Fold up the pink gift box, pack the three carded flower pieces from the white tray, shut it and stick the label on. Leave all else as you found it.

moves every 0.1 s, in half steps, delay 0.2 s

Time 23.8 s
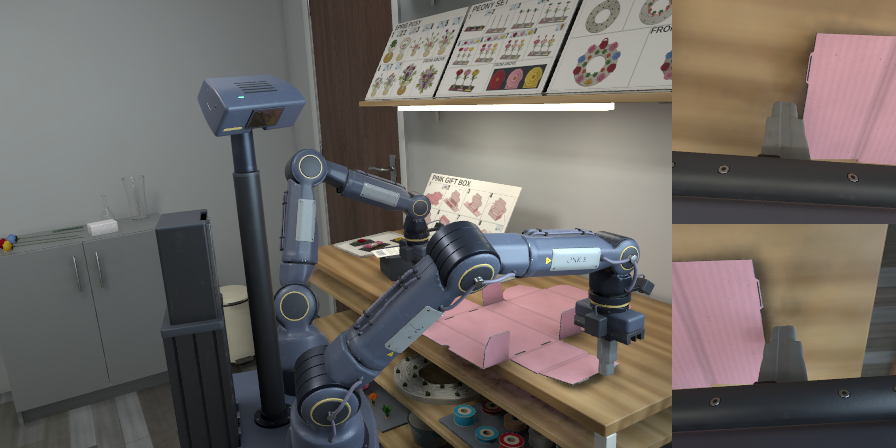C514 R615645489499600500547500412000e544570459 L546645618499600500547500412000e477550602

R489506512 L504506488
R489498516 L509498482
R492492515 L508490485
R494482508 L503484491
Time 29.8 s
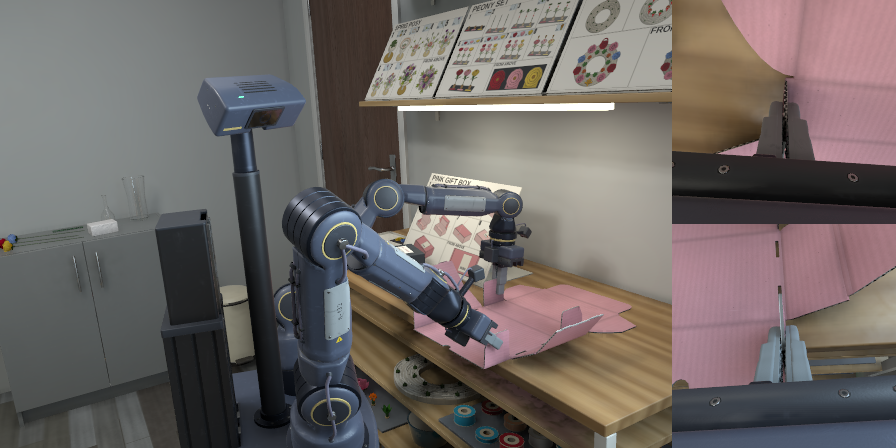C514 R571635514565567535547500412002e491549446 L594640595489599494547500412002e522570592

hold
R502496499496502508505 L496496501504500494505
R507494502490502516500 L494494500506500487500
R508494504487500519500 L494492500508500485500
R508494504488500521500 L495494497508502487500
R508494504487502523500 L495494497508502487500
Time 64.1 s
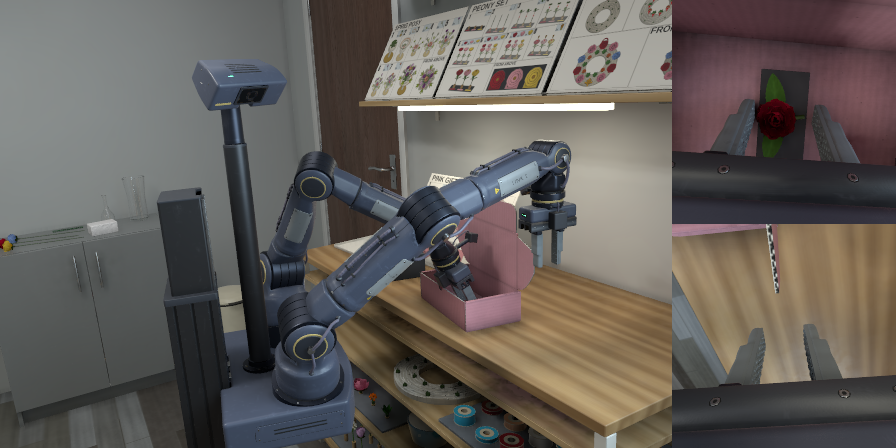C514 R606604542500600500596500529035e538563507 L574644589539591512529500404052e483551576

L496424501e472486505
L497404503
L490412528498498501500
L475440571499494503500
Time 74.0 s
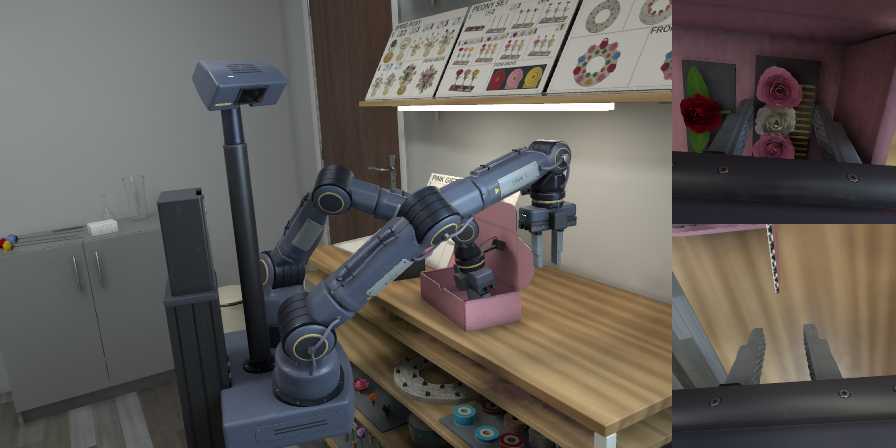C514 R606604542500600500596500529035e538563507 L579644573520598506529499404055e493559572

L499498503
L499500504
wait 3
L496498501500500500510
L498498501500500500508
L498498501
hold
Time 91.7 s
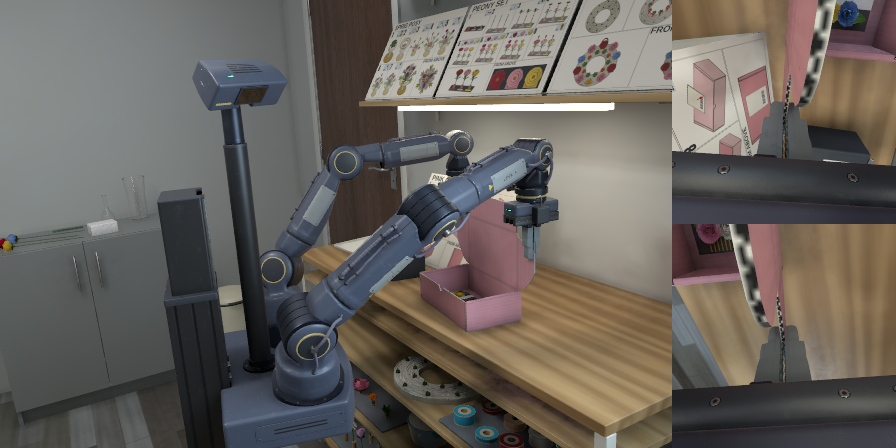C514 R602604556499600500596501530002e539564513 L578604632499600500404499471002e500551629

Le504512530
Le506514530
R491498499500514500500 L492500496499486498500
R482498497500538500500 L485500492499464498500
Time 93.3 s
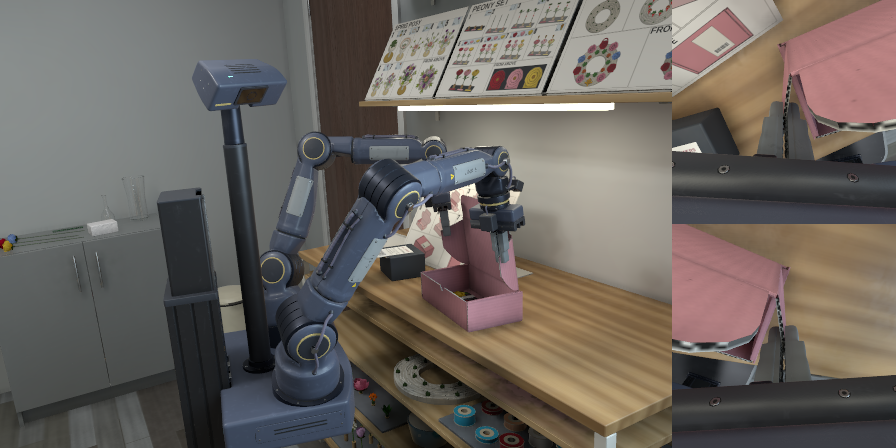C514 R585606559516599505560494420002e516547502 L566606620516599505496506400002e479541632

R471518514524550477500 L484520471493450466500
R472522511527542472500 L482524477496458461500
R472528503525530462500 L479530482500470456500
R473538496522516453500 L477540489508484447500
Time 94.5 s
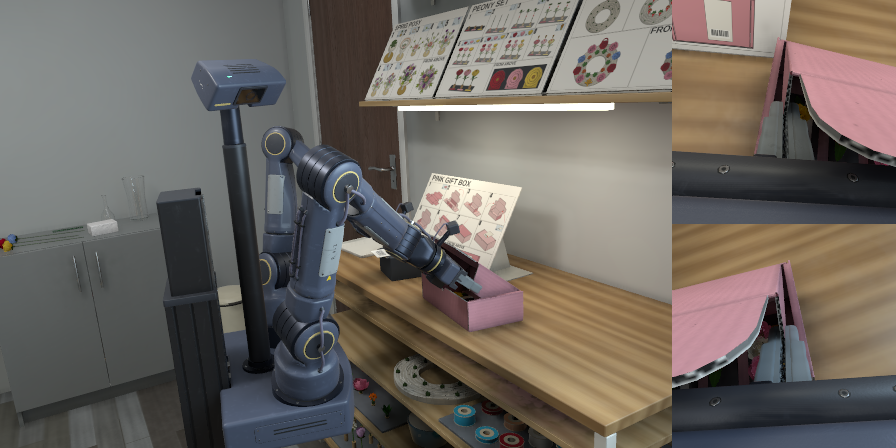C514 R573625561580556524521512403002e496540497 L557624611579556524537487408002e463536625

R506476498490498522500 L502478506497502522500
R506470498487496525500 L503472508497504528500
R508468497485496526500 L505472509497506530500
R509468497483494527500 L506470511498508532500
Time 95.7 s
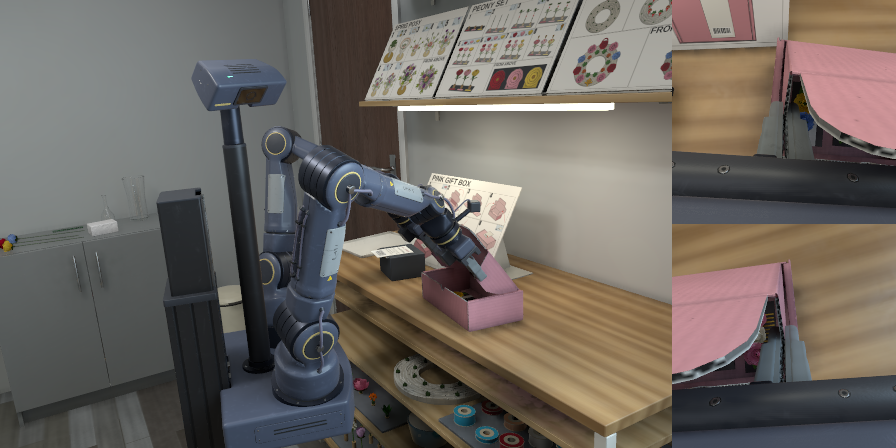C514 R575616560556581517527502404002e494539495 L559615613556581517532498405002e460537632

R496496499 L496496501499500498540
L496496499499500498540
L496496499499500498540
L498498501500500500540
R496496499 L496496499500500500540
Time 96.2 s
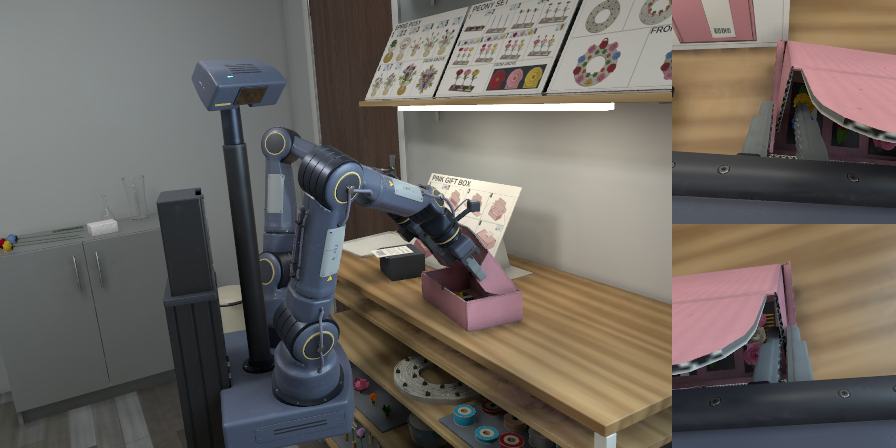C514 R575615560556581517527502404019e494539495 L559615613557580517532497405034e459537632

R481484494 L481484494500500500540
R465468488 L465468490500500500540
R459458484505502503500 L456458495501500502535
R467462483509504510500 L458458512499500504500
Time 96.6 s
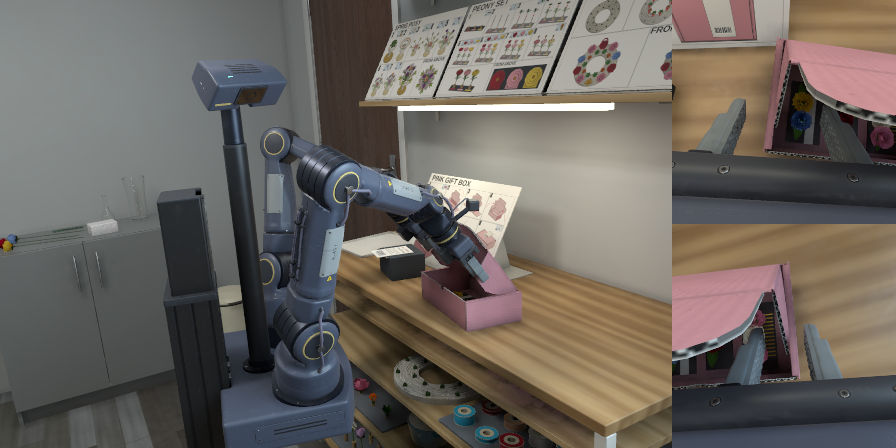C514 R571612559556581517527502404035e490539493 L555611612557580517532497405089e455537634

R483472480521510527500 L468458550494500508500
R496478482537516542500 L481462588492502513500
R505480484547520552500 L498486604486504521500
R509480482547520554500 L516518594482504527500
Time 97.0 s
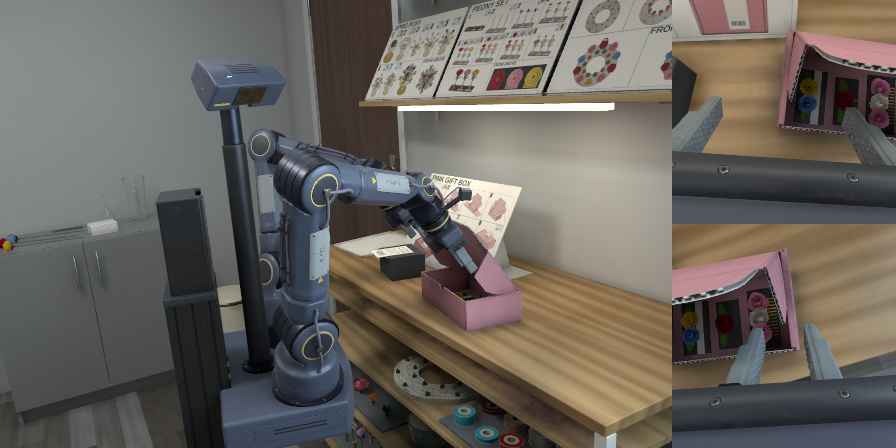C514 R567606555546586525520517404035e484539489 L549604620553583515532496405110e446539642

R513478481548520556500 L539560555480506534500
R511476484548520556500 L551590508478506537500
R511476488550522555500 L548586486482504529500
R508474493550522555500 L534564487485504520500
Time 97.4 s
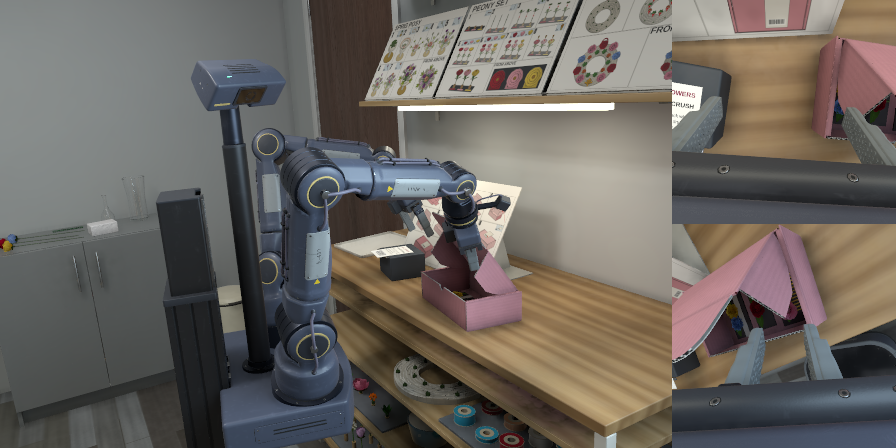C514 R570601551513583554487556418035e490540491 L556614634530595498529489405110e462538636

R504470501547520554500 L515532493492502509500
R506468506547520554500 L503510497
R507468515550520555500
R504468520547520554500
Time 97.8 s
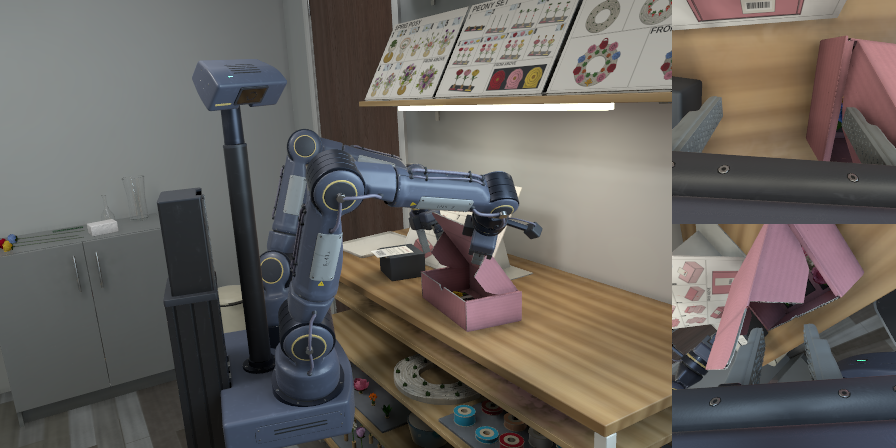C514 R572595551495559580450568446035e499542491 L561623633521597492529486405110e474540633

R502472520538518544500
R500480519530514534500
R498488513517506520500
R497496505506502506500
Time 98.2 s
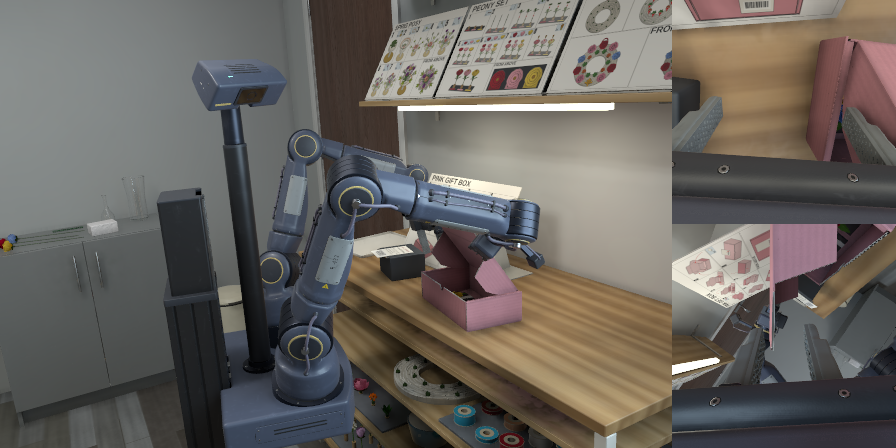C514 R573590554491533594425560471035e505545490 L561623632521597492529486405110e474540633

hold
R498498501
hold
R499502517 L499508503
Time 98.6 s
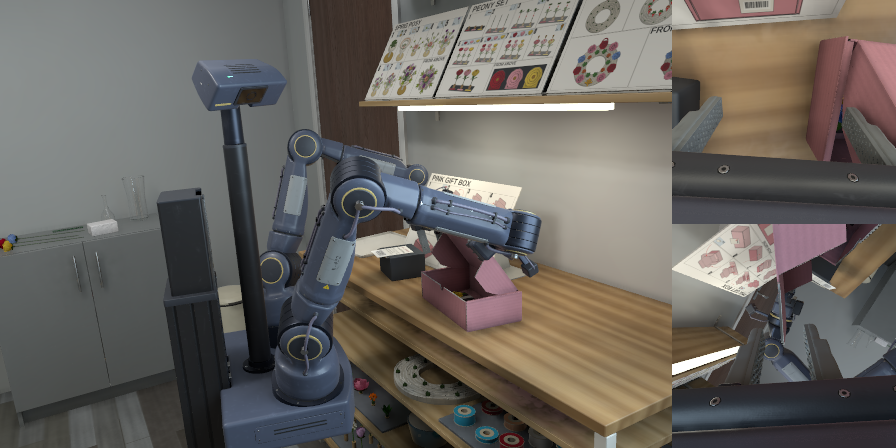C514 R573589555491528596421557476035e505545490 L561623632521597492529486405110e474540633

R502506539499498503500 L501524504
R502510550 L501534504
R499510547 L501532502
R495508535 L497528499
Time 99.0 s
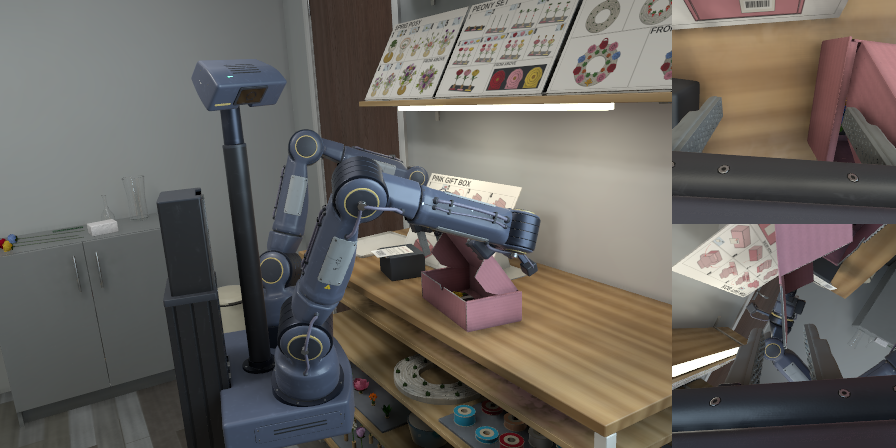C514 R574590562490528595421556475035e508546491 L561627633521597492529486405110e476540633

R494506525 L497526499
R497504516 L496528501
L496526501
hold
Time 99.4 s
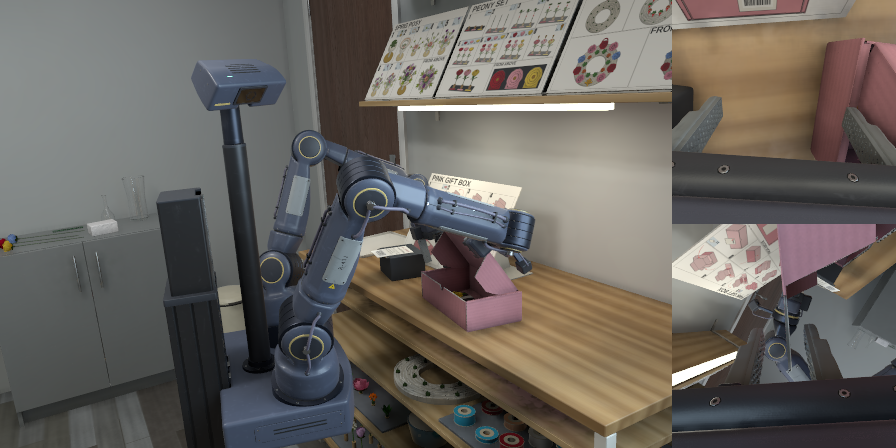C514 R573592568490528595421556475035e509546492 L561630633523597490529483406110e477541634

hold
hold
R500498500498500501465
hold
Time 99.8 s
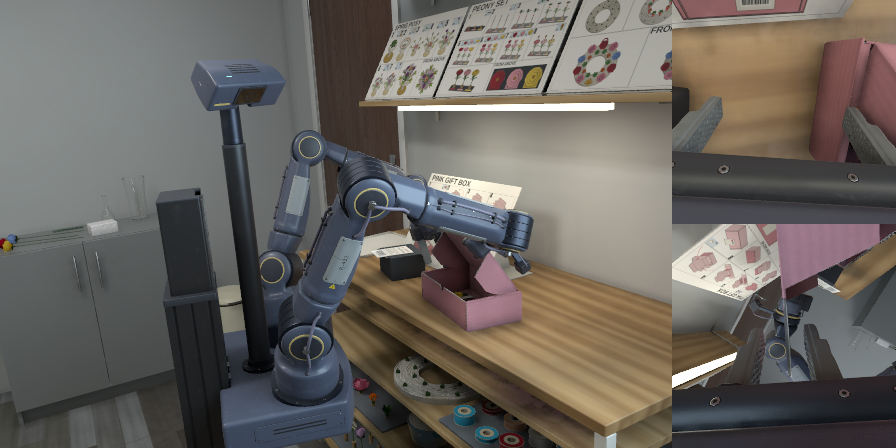C514 R573592568490528595421556475035e510546492 L561630633524596487529481406110e477541635

hold
hold
hold
hold
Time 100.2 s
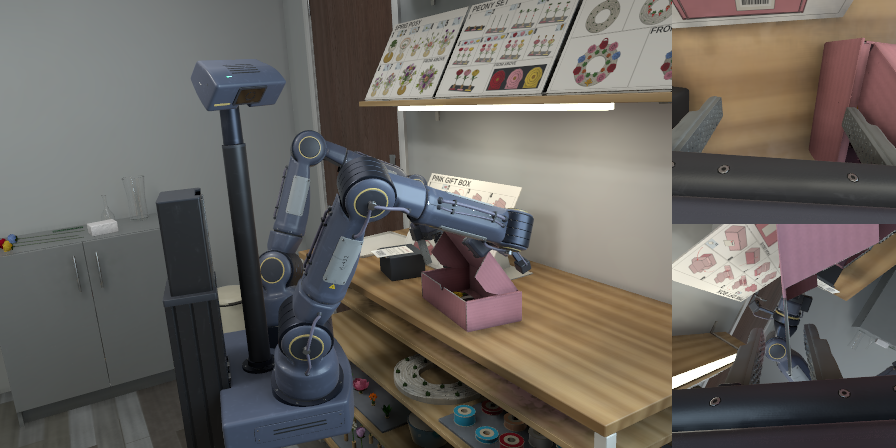C514 R573592568490529595421556475023e510546492 L561630633524596487529481406110e477541635

hold
R496502499504500488500
R493506498511500469500
R491510497514498453500
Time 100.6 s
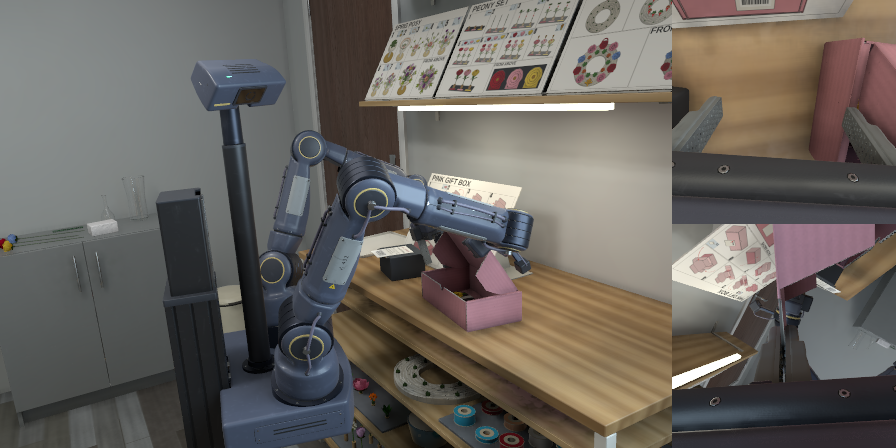C514 R573592568491528595421556475002e509546492 L561630633524596487529481406110e477541635

R489512497517498444500
R491514497519498441500
R493514498519498441500
R496514499520498439500
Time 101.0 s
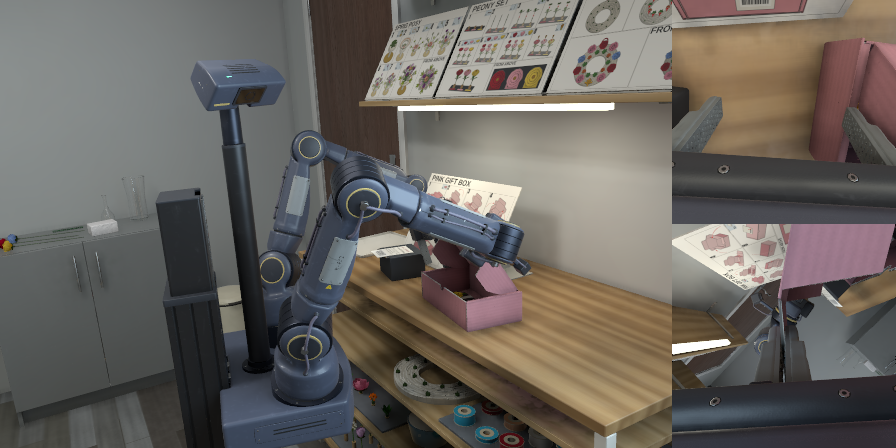C514 R571594567500518598450585485002e506545489 L561630633524596487529481406110e477541635

R496514499520500439500
R498514501520500441500
R501516502520498439500
R503516501520498439500
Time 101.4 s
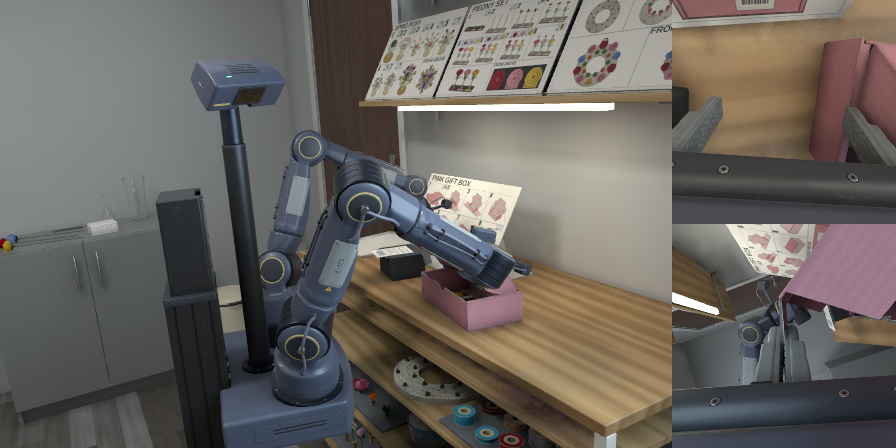C514 R570597567505505600486599496002e509548487 L561630633524596487529481406110e477541635

R501516502520500441500
R503514503520500439500
R508512504520500439500
R508512504519498443500
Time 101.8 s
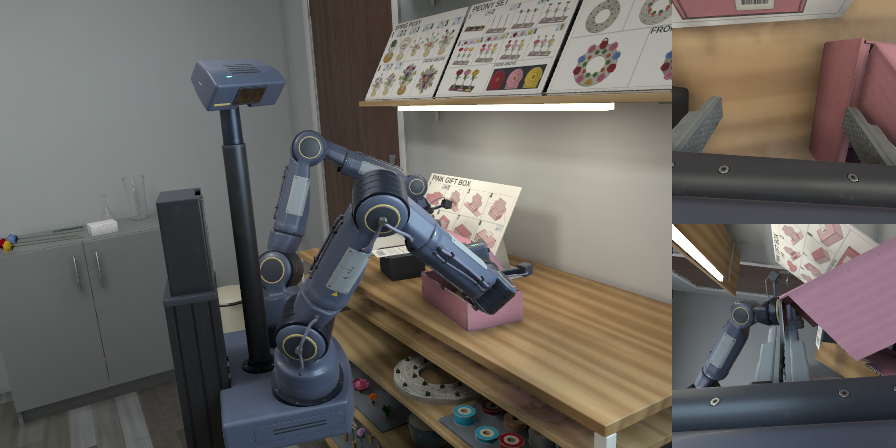C514 R570601567503488599535593511002e519554485 L561630633524596487529481406110e477541635

R506510504517498450500
R503506503512500467500
R501502504507500483500
hold
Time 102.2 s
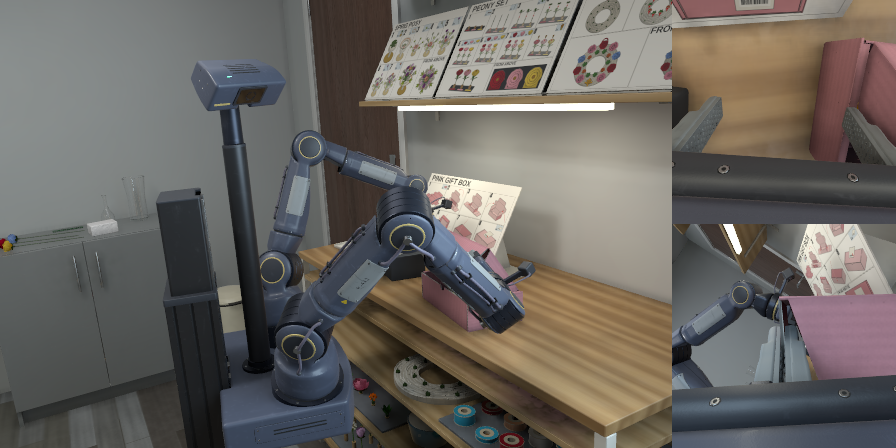C514 R572604567496478597563575520002e527561484 L562630633524596487529481406110e477541635

hold
R499490503494500521540
R494482502486500547540
R492480501481500563540 L495524504
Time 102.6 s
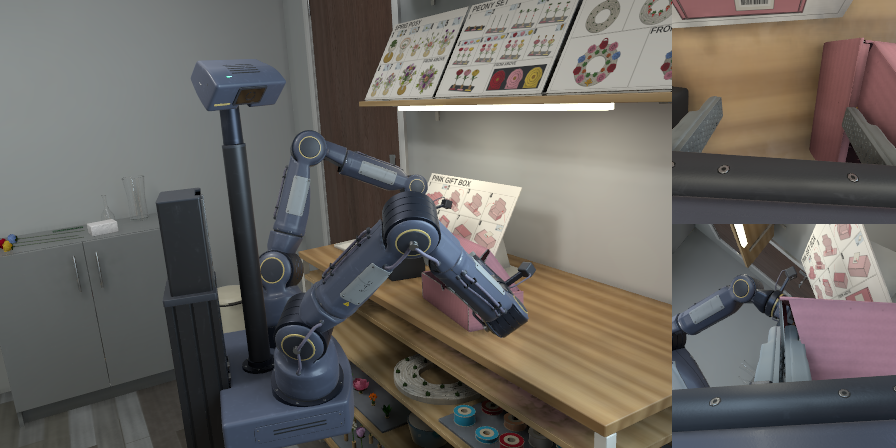C514 R572604567496478597564574520002e526560484 L562630632524596488529481406110e477541635

R492482494480500566540
R491480473481502563540
R492478450482500554540
R494474430482496542540
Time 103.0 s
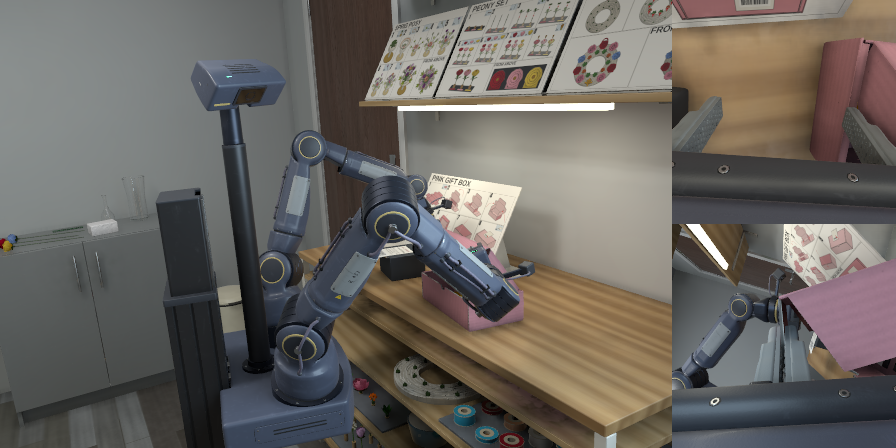C514 R570600566504494600517598505002e514551486 L562630632524596487528480406110e477541635

R495470434480490523540
R494460470472478490535
R492450503466466461500
R494450525464460449500
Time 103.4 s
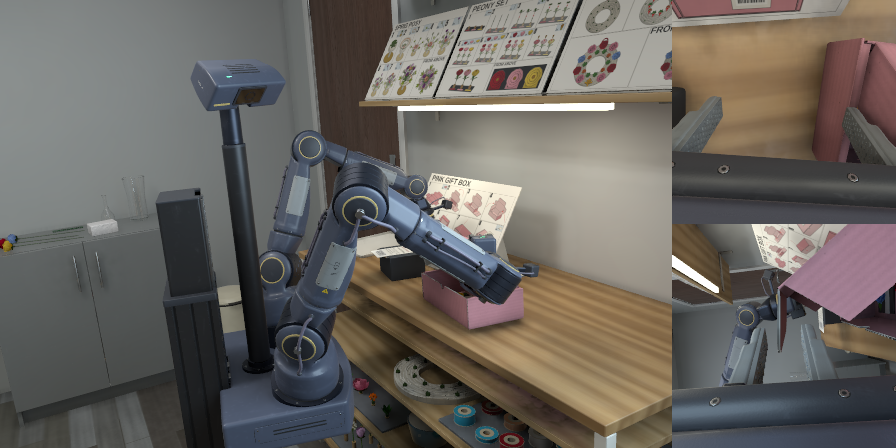C514 R569595555500508600498600492042e505546486 L561630632524596487528480406110e477541635

R494456534463458447500
R492468540463458447500
R490482547463460445500
R491496549463460447500
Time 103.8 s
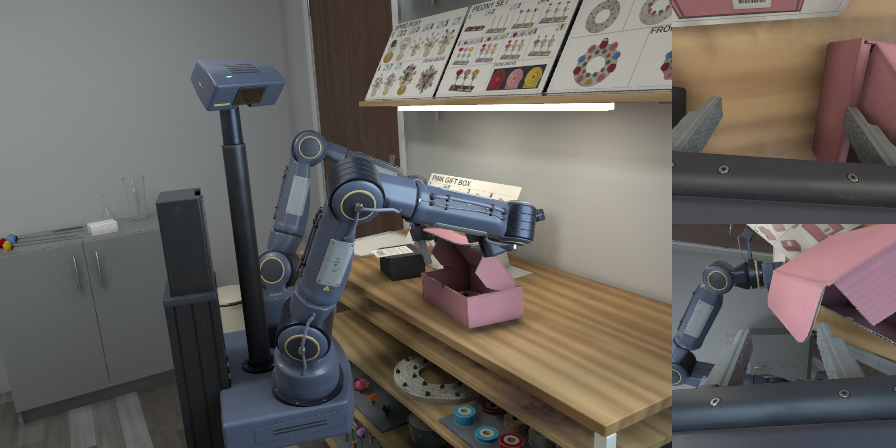C514 R568585560480539590539587471058e506545490 L561630632523596487528480406110e477541635

R490502552461460445500
R491508556461460445500
R492512559463460447500
R495514561463460447500
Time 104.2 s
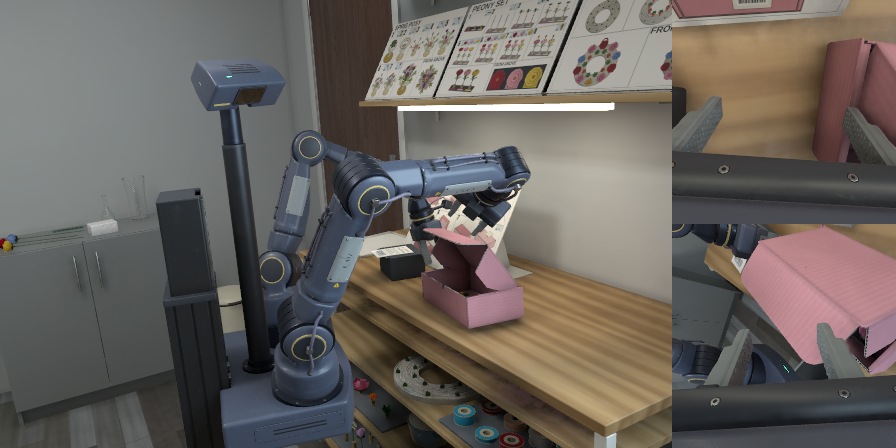C514 R566584570478571567578554468058e509544498 L561630632523596487528480406110e477541635

R493514563461460445500
R495512563462460447500
R498510564463460445500
R497510562463460447500
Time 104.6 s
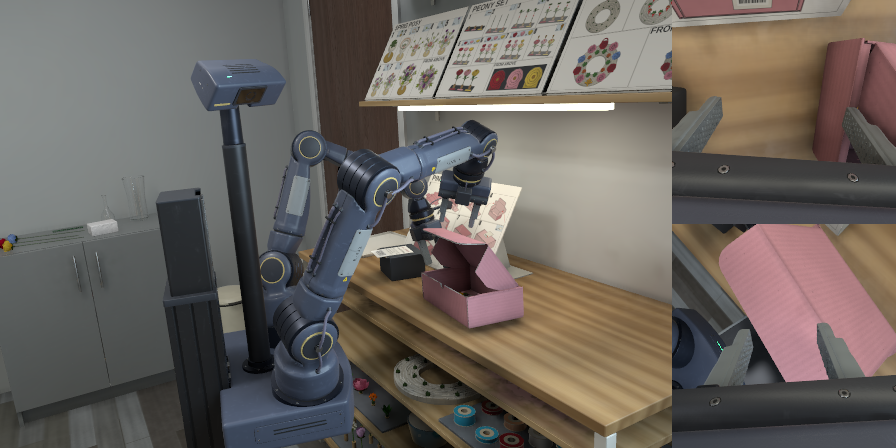C514 R565587583494592539598512487058e512543510 L561630632523596487528480406110e477541635

R497508562463460447500
R500504551471468457500
R500502538477476468500 L496522506
R500500519487488481500
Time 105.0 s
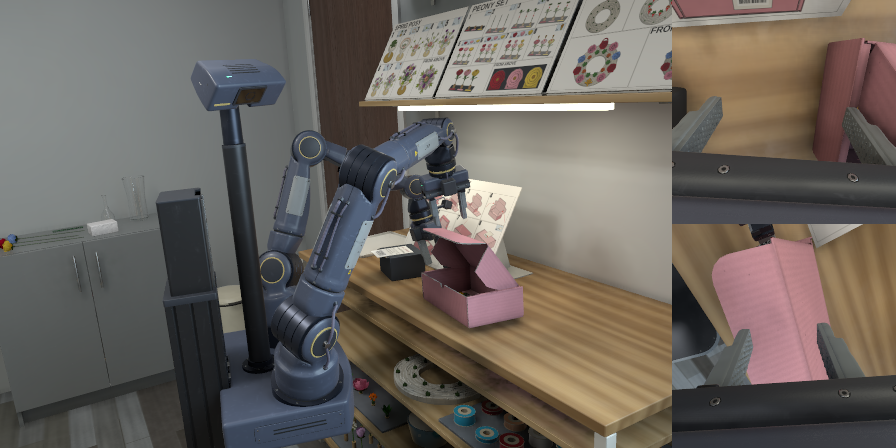C514 R565589597523596515595474518058e511543523 L561630632524596487528480406110e477541635

R498500507
hold
hold
R500500500
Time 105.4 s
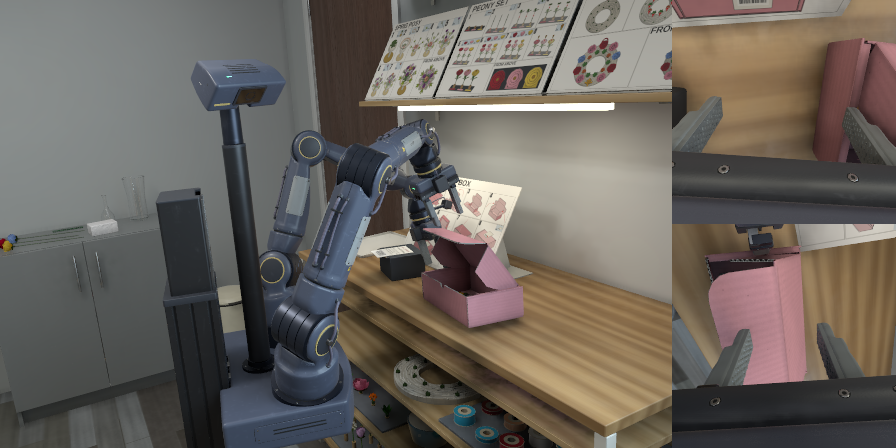C514 R565589601533594510589465528058e510543526 L561630632524596487528480406110e477541635

hold
R502502499
hold
hold
hold
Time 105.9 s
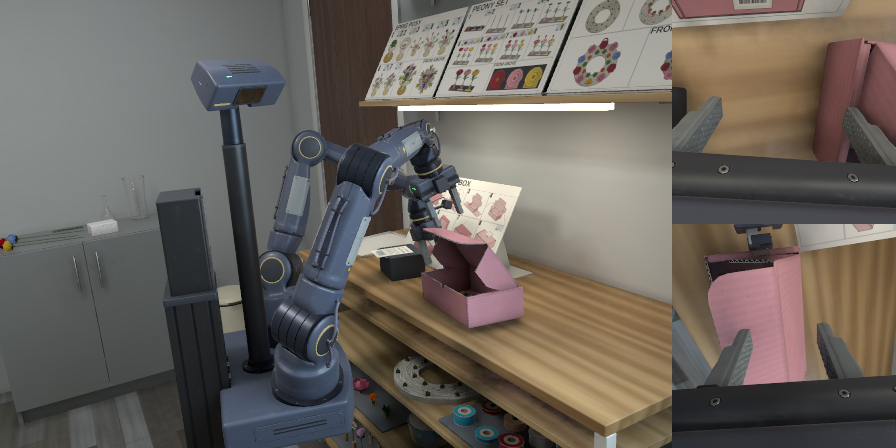C514 R565589601533594510590465528058e511543526 L561630632524596487528480406110e477541635

R504518494500498500500
R507536489500496500500
R503546489
R492546494
R489552497
